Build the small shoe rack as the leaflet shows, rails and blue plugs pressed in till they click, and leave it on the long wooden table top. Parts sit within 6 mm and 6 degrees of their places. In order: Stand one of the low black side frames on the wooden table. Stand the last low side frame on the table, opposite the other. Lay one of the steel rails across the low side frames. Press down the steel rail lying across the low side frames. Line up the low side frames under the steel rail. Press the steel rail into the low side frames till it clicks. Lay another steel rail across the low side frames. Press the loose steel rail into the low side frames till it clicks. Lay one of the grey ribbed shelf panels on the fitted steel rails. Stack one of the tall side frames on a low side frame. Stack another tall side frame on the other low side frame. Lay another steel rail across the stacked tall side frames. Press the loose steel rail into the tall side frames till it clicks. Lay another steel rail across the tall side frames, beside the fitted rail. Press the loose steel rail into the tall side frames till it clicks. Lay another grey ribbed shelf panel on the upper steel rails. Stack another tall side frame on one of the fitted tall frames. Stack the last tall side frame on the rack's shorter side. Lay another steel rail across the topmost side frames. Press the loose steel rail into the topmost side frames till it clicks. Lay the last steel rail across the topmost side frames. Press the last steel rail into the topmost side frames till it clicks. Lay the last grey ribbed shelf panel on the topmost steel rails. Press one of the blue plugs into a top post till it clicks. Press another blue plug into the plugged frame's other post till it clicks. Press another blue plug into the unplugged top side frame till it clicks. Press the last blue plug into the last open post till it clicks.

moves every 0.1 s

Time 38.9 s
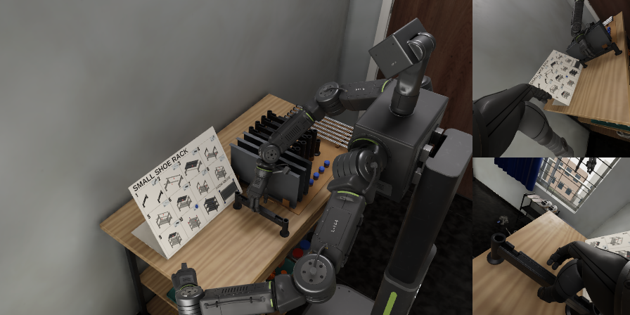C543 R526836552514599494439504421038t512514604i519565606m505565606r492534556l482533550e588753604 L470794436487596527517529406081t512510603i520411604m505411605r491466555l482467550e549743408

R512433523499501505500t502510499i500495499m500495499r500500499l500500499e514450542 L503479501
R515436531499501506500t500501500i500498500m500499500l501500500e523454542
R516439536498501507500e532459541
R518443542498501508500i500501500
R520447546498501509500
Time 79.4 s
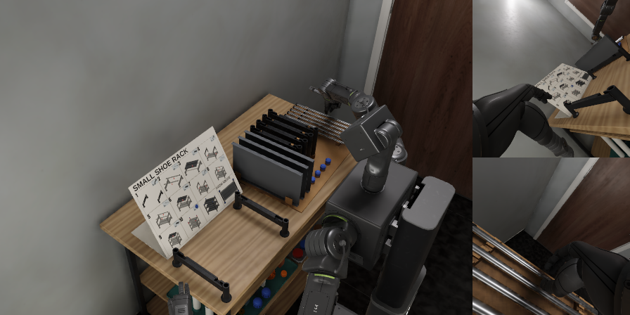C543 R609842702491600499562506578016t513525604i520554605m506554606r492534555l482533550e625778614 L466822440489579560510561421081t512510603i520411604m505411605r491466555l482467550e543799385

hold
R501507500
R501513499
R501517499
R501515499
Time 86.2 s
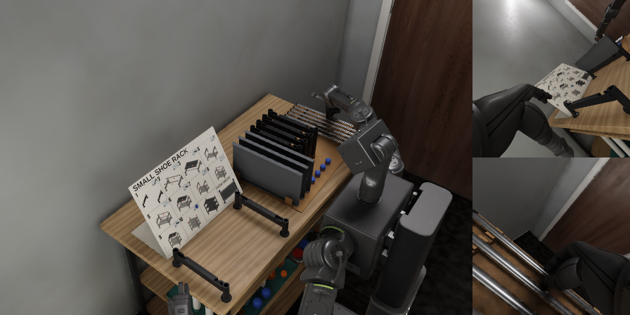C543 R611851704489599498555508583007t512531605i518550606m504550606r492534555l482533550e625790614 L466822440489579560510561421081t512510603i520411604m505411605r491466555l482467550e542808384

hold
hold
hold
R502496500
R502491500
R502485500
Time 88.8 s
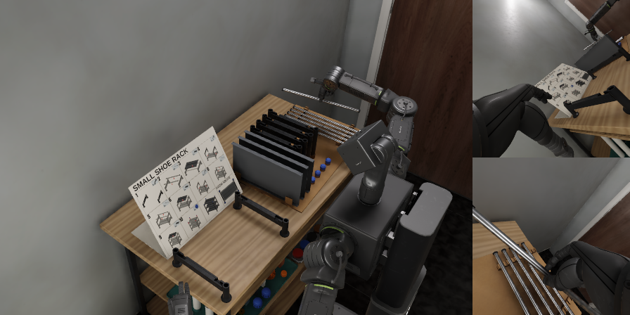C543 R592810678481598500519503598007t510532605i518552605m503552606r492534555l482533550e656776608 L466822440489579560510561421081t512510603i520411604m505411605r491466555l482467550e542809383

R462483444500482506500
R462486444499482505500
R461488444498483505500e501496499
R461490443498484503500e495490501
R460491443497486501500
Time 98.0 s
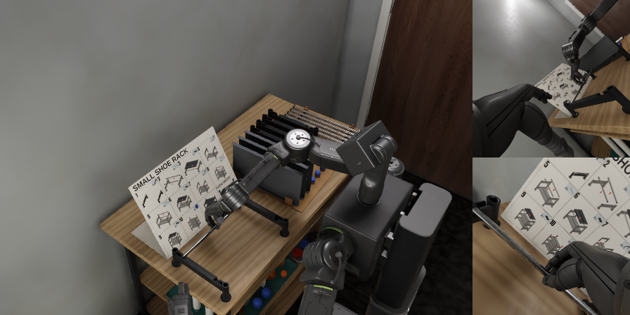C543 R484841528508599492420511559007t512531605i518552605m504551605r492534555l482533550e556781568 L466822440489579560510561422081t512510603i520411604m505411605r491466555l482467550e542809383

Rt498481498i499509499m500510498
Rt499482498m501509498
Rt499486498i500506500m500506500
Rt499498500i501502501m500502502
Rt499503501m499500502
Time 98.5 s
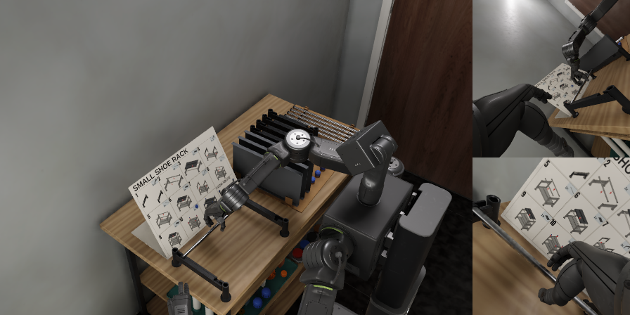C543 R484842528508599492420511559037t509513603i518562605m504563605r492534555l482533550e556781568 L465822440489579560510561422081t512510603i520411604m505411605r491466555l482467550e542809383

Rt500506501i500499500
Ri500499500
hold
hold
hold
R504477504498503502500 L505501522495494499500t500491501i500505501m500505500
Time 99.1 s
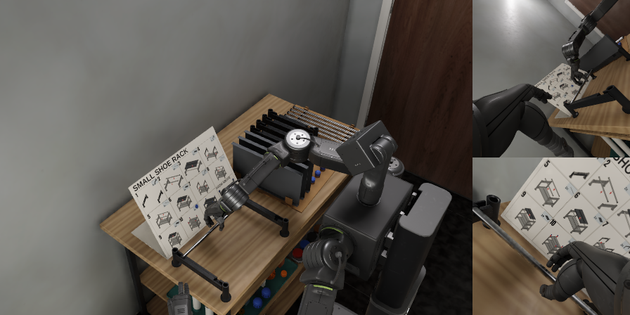C543 R484842528508599492420511559031t510518604i518561605m503561606r492534555l482533550e556781568 L465822440489579560511561421081t512510603i520411604m505411605r491466555l482467550e542809383

R508455509497506503500 L508503543491489498500
R514439518496509504500e514465521 L511504561487484496500i500505500m500505500
R519439526496509503500e520456524 L512504565486483496500t500495500i500500499m500505500
R525446534495509503500e528446527 L511504566486482495500t500495500m500505500
R529452540495509503500e537442528 L511505566487483495500t500495500i500497498m500505500e468459503
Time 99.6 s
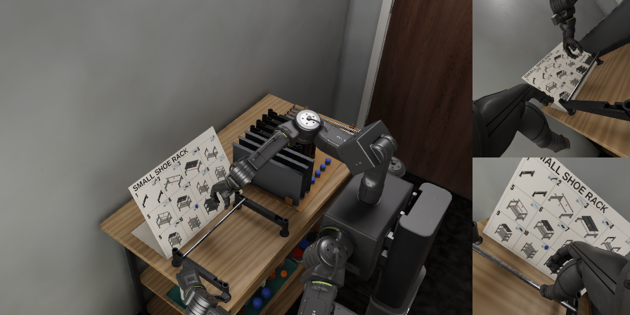C543 R490819537501599485427511568031t510518604i518561605m503561606r492534555l482533550e563767577 L468825464483590540533543416066t513498604i520420607m505419605r491466555l482467550e541800381

R535459546495510503500e545442528 L512505567488483495500t500494500i500497498m500505500e457463513
R538465551496510502500e550445525 L513504568488484494500t500495500i500497498m500505500
R540471555496510502500e554451523 L512503568489484493500t500495500i500492498m500505500
R541476556497511502500e554465525 L511503568489483493500t500495500m500505500
R542481557497511501500e554480528 L509504567489482493500t500496500m500505500
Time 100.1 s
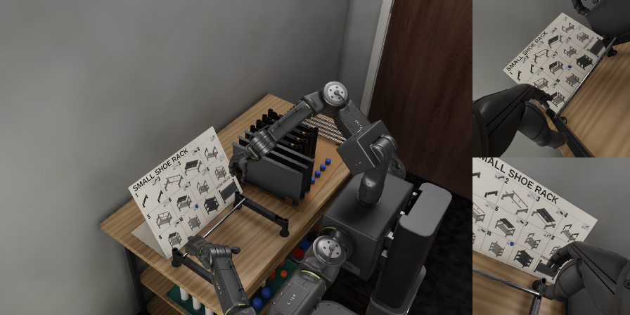C543 R506806558493598480437512577031t510518604i518561605m503561606r492534555l482533550e584745588 L473828491487597519556523420058t512491604i520414605m505427605r491466555l482467550e519787391

R543485557498512501500e553492530 L509504567489482492500t500496500m500505500
R543488558499512500500e552499529 L508505566490482491500t500496500m500505500
R543491558499512500500e552503526 L509505564491482491500m500505500
R543493558500512500500e552507524 L508504556492485492500t500497500m500505500
R543495558500512501500e552510521 L508503545494488493500t500497500m500505500
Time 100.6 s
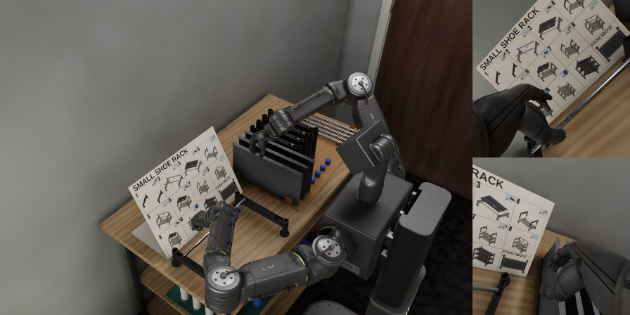C543 R523802583488597479451512586031t510518604i518561605m503561606r492534555l482533550e607744600 L476830517497600502576504435050t513486604i520413605m505434605r491466555l482467550e495777422

R544496558500512501500e552514519 L505501528496492496500m500505500
R544497558500512502500e552517517 Lt500497500m500505500
R544499558500512502500e552520514 Lm500505500
R543500557501512503500e550522511 L501499500t500497500m500505500
R543501557501511503500e550526509 L501500500m500505500
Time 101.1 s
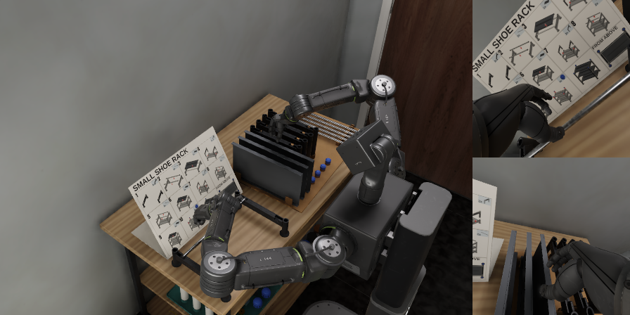C543 R541801607481596482466511593031t510518604i518561605m503561606r492534555l482533550e630751607 L478831522500600500579500439043t513483604i520413605m505442605r491466555l482467550e491775432

R543501558501511504500e548529506 Lt500497500m500505500
R543501558501511505500e546533504 Lt500497500m500505500
R543501558502511505500 Lm500505500
R543501557503511504500 Lt500497500m500505500
R543501557503511504500 Lt500497500m500505500
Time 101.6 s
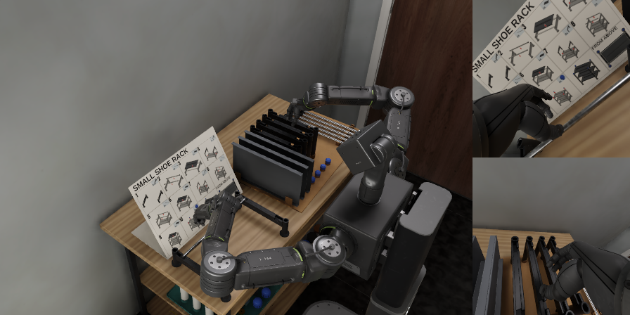C543 R558801631472595487480507598031t510518604i518561605m503561606r492534555l482533550e650765609 L478831522500600500579500439036t513479605i520413605m505449605r491466555l482467550e491775432

R543502557504512503500 Lt500497500m500505500
R543503557504512503500 Lt500497500m500505500
R543505557504513501500 Lt500497500m500505500
R543507557504513501500 Lt500497500m500505500
R542508556503514499500 Lt500497500
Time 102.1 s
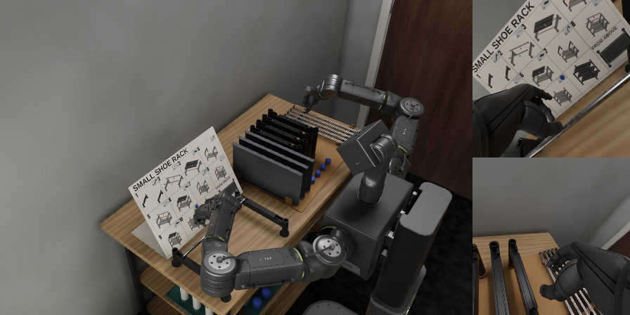C543 R576803656467594496497503600031t510518604i518561605m503561606r492534555l482533550e660775607 L478831522500600500579500439027t513475605i520413605m505457605r491466555l482467550e491775432

R541510556503515497500 Lt500497500
R541512556502517495500 Lt500497500
R540515555500518493500 Lt500496500
R540519554499519492500
R538523553498520491500e475485509 Lt500496500
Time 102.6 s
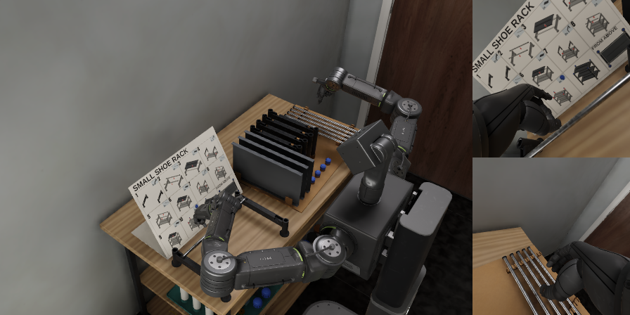C543 R593809680474597503521503598031t510518604i518561605m503561606r492534555l482533550e659776607 L478831522500600500579500439022t513470605i520413605m505458605r491466555l482467550e491775432

R536528551497520490500e468488511 Lt500496500
R534533547496520490500e461492513
R528539539495519491500 Lt499496500
R522543530495517493500 Lt499496500
R514542520496515494500 Lt501490496i500506502m500505497
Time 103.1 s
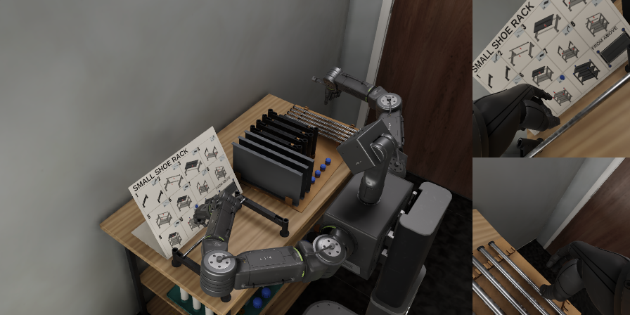C543 R605825697486599500547507588031t510518604i518561605m503561606r492534555l482533550e644774612 L478831522500600500579500439018t513465605i520413605m505458606r491466555l482467550e491774432

R509539512496513495500 Lt500498500i500502501m500501500
R504527505 Lt500499500i500504500
Li500501499
Li500500499
hold
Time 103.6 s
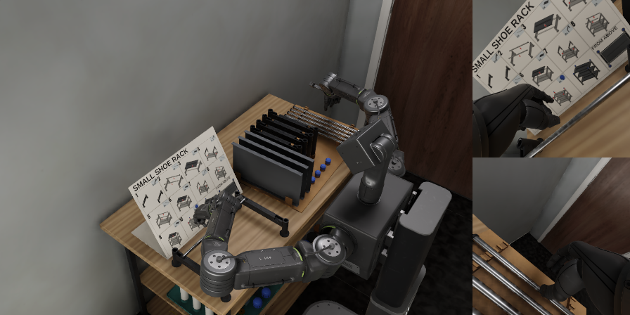C543 R607834699490599498555507583031t510518604i518561605m503561606r492534555l482533550e635778614 L478831522500600500579500439013t513464605i519420607m505458606r491466555l482467550e491774432

Li501497498
Lt500492497i500496499m500504498
Lt502475488i500506501m499512493r500500498l501500498
Lt499499499i500497498m500501499r500500501l501500500
R500498497 L499500498t498504501i500497498m500499500r500500501
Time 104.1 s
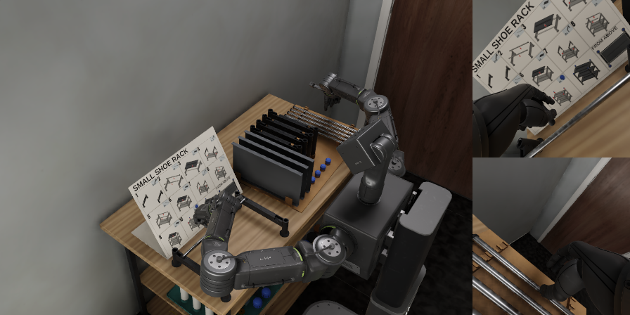C543 R607834699490599498555507583031t510518604i518561605m503561606r492534555l482533550e635778614 L478831522500600500579500439000t515454601i519424608m505462603r492466555l482467549e491774432

Li501493497l500500501
Li501495498
Li501496498
Li500496498
Lt498501500i500493498m500499500r500500499
Li500494498r500500498l500500498
Lr500500497
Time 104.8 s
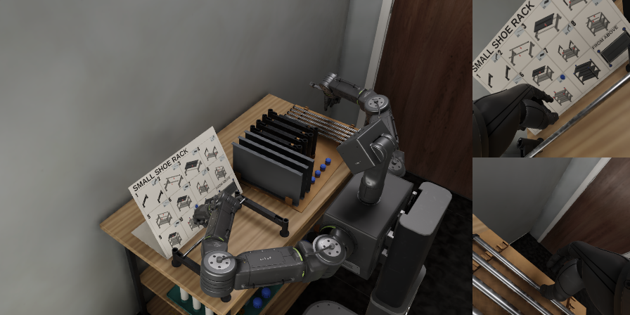C543 R607834699490599498555507583031t510518604i518561605m503561606r492534555l482533550e636777614 L477831522500600500579500439006t515459603i520419607m505461603r492466554l482467549e491775432

hold
Lr500500498l500500498
Lr500499498
hold
Ll501499499
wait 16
L501505498
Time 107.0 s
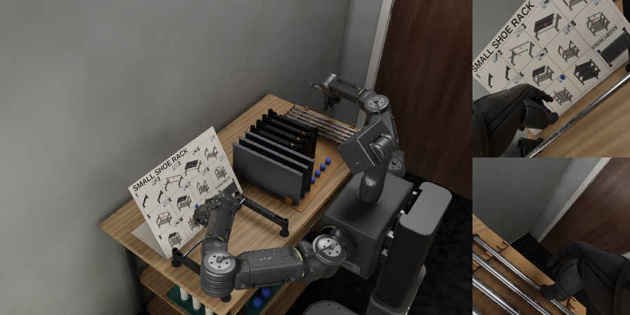C543 R607834699490599498555507583031t510518604i518561605m503561606r492534555l482533550e636777614 L477831522500600500579500439006t515458602i520418607m505461603r492465551l482466546e491775432

L501510498
L502515498
L502515498
L502514499
L501512499
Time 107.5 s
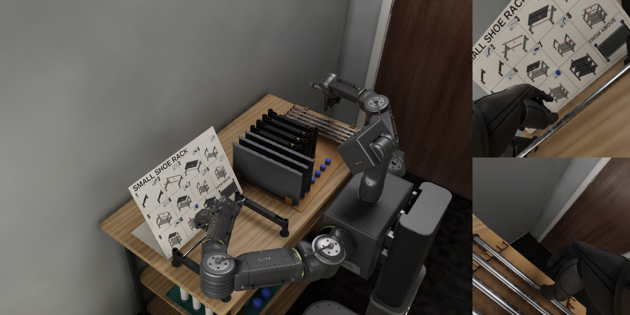C543 R607834699490599498555507583031t510518604i518561605m503561606r492534555l482533550e636777614 L478837522500600500579500439007t515458602i520418606m505461603r492465551l482466546e491777432

L500512499
L500512499
L500511499
L501510498t499495498i500501500m500501500
L501511498500500499500t501480489i499511502m499508497
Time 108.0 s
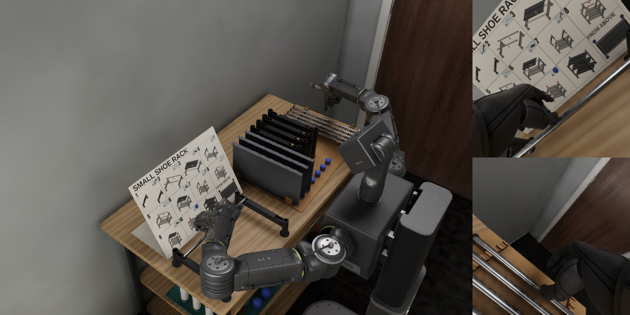C543 R607834699490599498555507583031t510518604i518561605m503561606r492534555l482533550e636777614 L478840522499600500579501438002t515457602i519420607m504465600r492465551l482466546e491779433

L501511498t504468476i499520502m499513493r500500498l500500499
Lt504471477i499518501l500500498
Lt502485486m500503499
L501503498t502489490i499510500m500499503r500499498l500500498
Lm500498503
Lt503488489r500499498l500499499
Lt502490491i499507499m500497504r500499498l500499499
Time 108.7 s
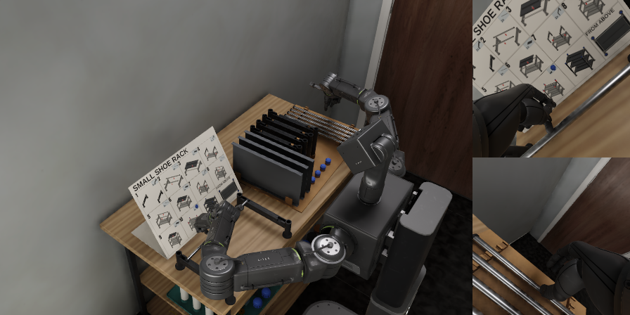C543 R607834699490599498555507583031t510518604i518561605m503561606r492534555l482533550e636777614 L478842522500600500579500438000t515441593i519432609m503477592r492464547l482465543e491780433

L500502498t501496497i500500499m501494507l500499498
Lt499503502i500495499m501491509r500499498
Lt498510506i501489499m501487511
Lt497516508i501484497m501484512r499499498l500499498
Lt497518509i501485497m501483512r499500500l500499500
Lm501484512r500501502l501501502
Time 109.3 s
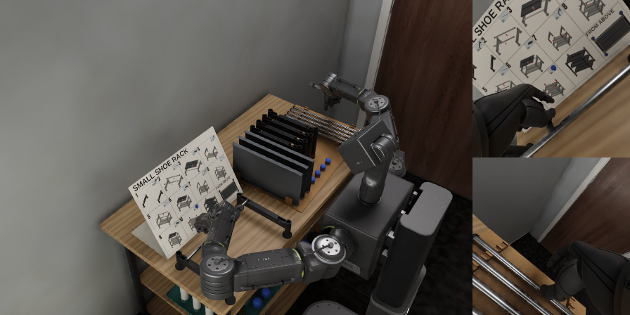C543 R607834699490599498555507583031t510518604i518561605m503561606r492534555l482533550e635777614 L478842522500600500579500438000t515453600i520420607m504475593r491463545l481464541e491780433

Lr500501504l501502504
Lr500501504
Lr500501503l500501503
Lt498502500
Li500499500
hold
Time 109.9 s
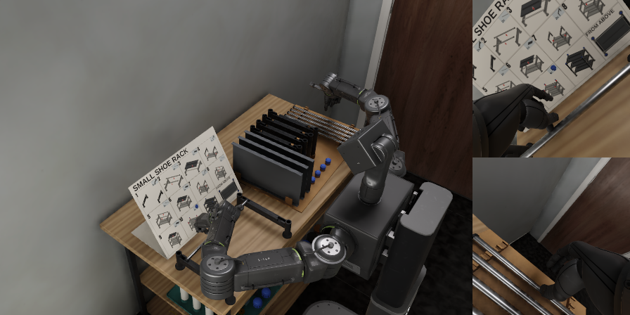C543 R607834699490599498555507583031t510518604i518561605m503561606r492534555l482533550e635777614 L478842522500600500579500439002t514459603i520416606m503474593r492465550l482466546e491780433

hold
hold
hold
hold
Li499500500
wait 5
L508496504500500497500i500501500m501485511r500500501
L517487509499500494500t498508502i501509502m502481512r500500502l501500501
L525480513498500492500t497518502i501516502m502473512r500500502l500500502
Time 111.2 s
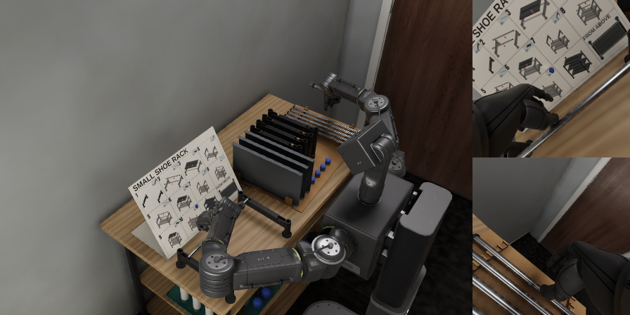C543 R606834699490599498555507583031t510518604i518561605m503561606r492534555l482533550e635777614 L481839524504600499579496439007t514461603i520420607m504464601r492465552l482466546e490779435

L526477514497500492500t497522501i500523499m501475507l500500503
L519482509m500482503r500500502e498488513
Re499503500 L510490504499500497500t499509500m500490501e499491509
Lm500495500r500500502
Lt501501500l501500501
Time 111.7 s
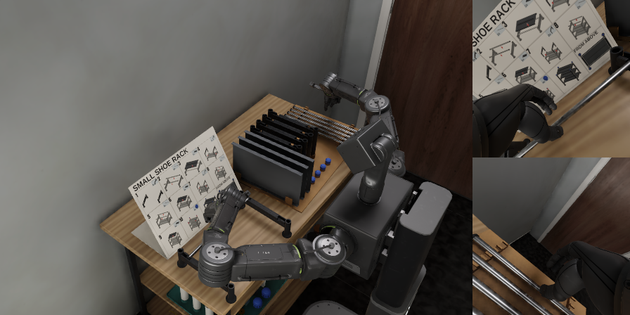C543 R607834699490599498555507583031t510518604i518561605m503561606r492534555l482533550e636778614 L487834527510599496578489439028t511482604i520440605m505441606r492465554l482466549e490775439

L500499499t502500500r500501501
hold
L502500501l500501501
L505503505r500500501
L505505507501499500500
L504507506
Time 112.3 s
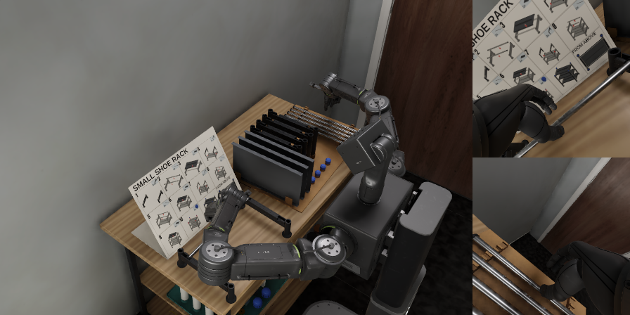C543 R607834699490599498555507583031t510518604i518561605m503561606r492534555l482533550e636778614 L488835528511599496578489439029t513481604i520440605m505441605r492466556l482467551e489775441

L502508502
L501509499500500500500
L501510498
L500510499
L500509499
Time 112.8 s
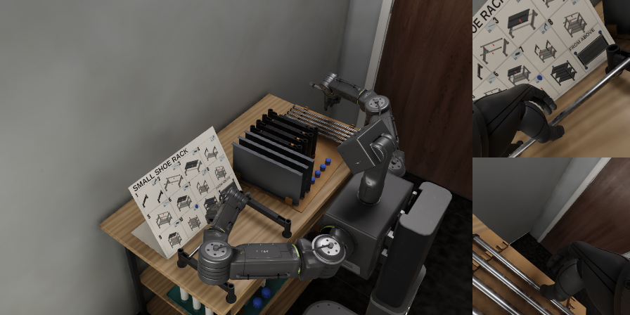C543 R607834699490599498555507583031t510518604i518561605m503561606r492534555l482533550e636778614 L489839529511599497579490439029t513481604i520440605m505441605r492466556l482467551e489777442

L500508499
L500506498
hold
hold
hold
Lt500493500i498506500m498506500
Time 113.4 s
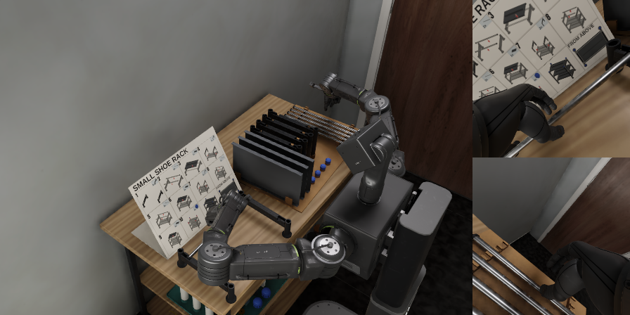C543 R607834699490599498555507583031t510518604i518561605m503561606r492534555l482533550e636778614 L488841529511599497579490439029t513481604i520440605m505441605r492466556l482467551e489778443

Lt501486500i498509500m498509500
Li498509500
hold
Lt500495500i500502500
Lt500492499i500503500m500503500
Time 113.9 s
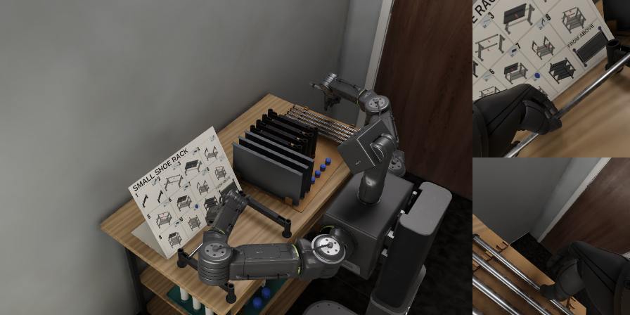C543 R607834699490599498555507583031t510518604i518561605m503561606r492534555l482533550e636778614 L489841529511599497579490439010t514470605i518449606m503448606r492466556l482467551e489778443

Lt500489498i500504499m501504499
Lt500487496i500505498m501505498
Lt500485495i500506498m501506497
Lt499485494i500507497m500507496
Lt499486494i500508497m500508495
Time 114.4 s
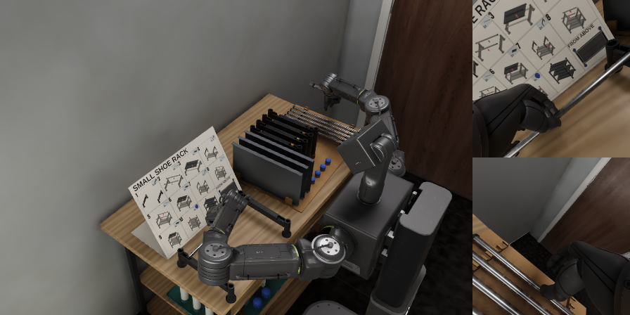C543 R607834699490599498555507583031t510518604i518561605m503561606r492534555l482533550e636778614 L488841529511599497579490439007t513469605i518449605m504449606r492466556l482467551e489778443

hold
hold
hold
Lt496514500i500490500m500489500
Lt496520498i499491499m501491498
Lt497520498i499491499m501491498
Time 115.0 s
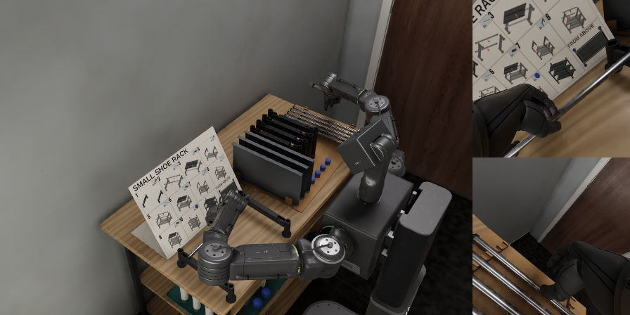C543 R607834699490599498555507583031t510518604i518561605m503561606r492534555l482533550e636778614 L488841529511599497579490439021t510477605i518444605m504443604r492466556l482467551e489778443

Lt498514498i500492500m500492500
Lt499500500i500497501m499496502
Lt499495501m499499502
Lt500493501
Li500501500
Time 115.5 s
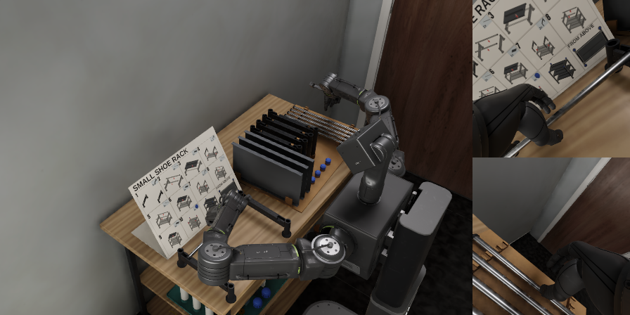C543 R607834699490599498555507583031t510518604i518561605m503561606r492534555l482533550e636778614 L488841529511599497579490439034t509484604i518438605m504438605r492466556l482467551e489778443

hold
Lt500499500
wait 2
R498484494500492501500t503494500i502505500m502505500
R495470489501485502500
R492460480502478503500 L501499499
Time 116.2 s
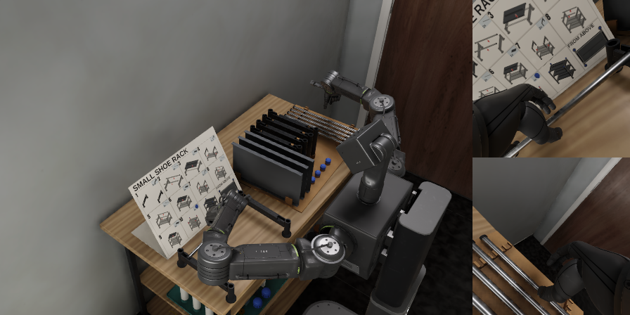C543 R605828697489599498546507588039t512513604i519565605m505565606r492534555l482533550e639777613 L488841529511599497579490439032t509482604i518439605m504438605r492466556l482467551e489778443

R489461473502476504500i501502500
R485467467502475504500
R482472464501476504500
R481476461502476504500
R481479460502476504500
